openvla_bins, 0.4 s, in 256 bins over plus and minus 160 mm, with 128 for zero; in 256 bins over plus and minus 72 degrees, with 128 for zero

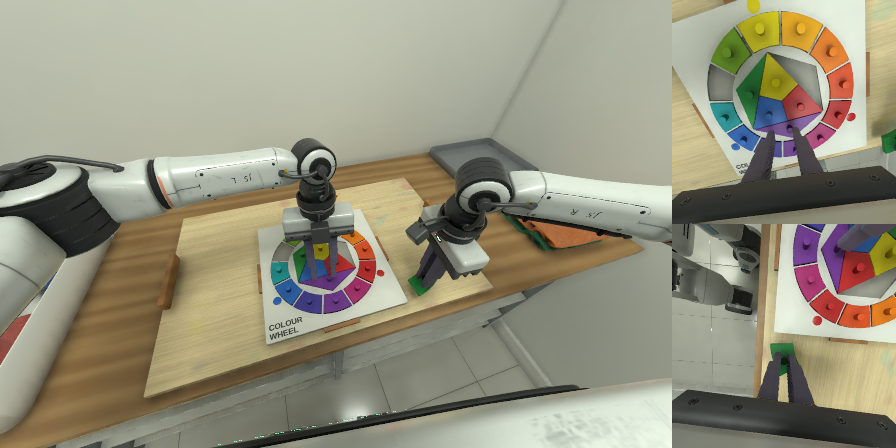R 198 120 499, 0 67 75, -23 -73 65, 12. L -28 107 511, 3 80 60, 99 -12 10, 32. Base. Camera 522, 0 -67 -74

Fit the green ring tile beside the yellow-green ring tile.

68 107 131 128 165 169 0 60 121 113 133 113 113 64 128 128 128
